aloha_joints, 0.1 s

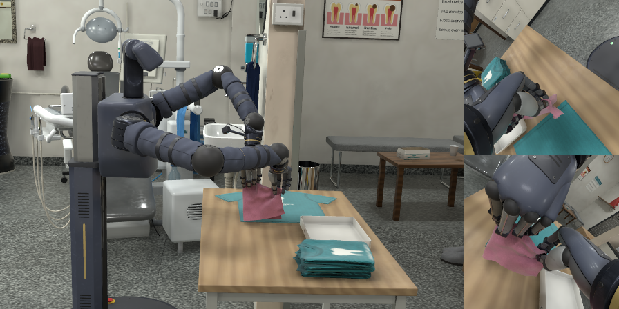R joints 82 40 -87 88 -62 48 132, 566 -64 134, 5 22 -98, 15 96 22, 0, tips 15 43 122, 22 55 126, 5 53 125, -13 47 122, -27 49 110. L joints 120 10 -126 95 -41 41 136, 463 -39 153, 4 22 -98, 15 96 22, 0, tips 16 -40 124, 22 -53 126, 3 -53 125, -12 -47 122, -28 -49 110. Torso joints 556. Base. Camera 377 -2135 705, 1 98 -21, 100 -1 3
[2.086, 0.171, -2.201, 1.649, -0.710, 0.724, 2.377, 0.00, 0.016, -0.040, 0.124, 0.022, -0.053, 0.126, 0.003, -0.053, 0.125, -0.012, -0.047, 0.122, -0.028, -0.049, 0.110, 1.427, 0.705, -1.524, 1.532, -1.084, 0.834, 2.299, 0.00, 0.015, 0.043, 0.122, 0.022, 0.055, 0.126, 0.005, 0.053, 0.125, -0.013, 0.047, 0.122, -0.027, 0.049, 0.110, 0.556, 0.000, 0.000, 0.000]

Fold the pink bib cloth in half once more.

[2.044, 0.157, -2.155, 1.584, -0.787, 0.842, 2.363, 0.00, 0.020, -0.074, 0.105, 0.019, -0.030, 0.116, 0.005, -0.043, 0.120, -0.012, -0.047, 0.122, -0.028, -0.049, 0.110, 1.380, 0.726, -1.494, 1.535, -1.065, 0.756, 2.280, 0.00, 0.020, 0.073, 0.106, 0.019, 0.033, 0.116, 0.005, 0.043, 0.120, -0.013, 0.048, 0.122, -0.027, 0.050, 0.109, 0.556, 0.000, 0.000, 0.000]
